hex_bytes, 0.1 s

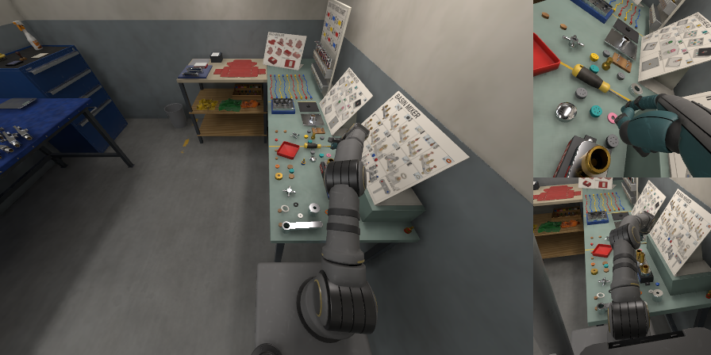R 327 592 650, -16 99 -2, 29 7 95, 0, tips 27 67 79, 24 93 102, 5 34 55. Base. Head 0 50. Camera 1516, 0 77 64, 100 0 0

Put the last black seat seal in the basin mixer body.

7F17D57FE81C7CA808FFF800800800800800800800800800800800800800800
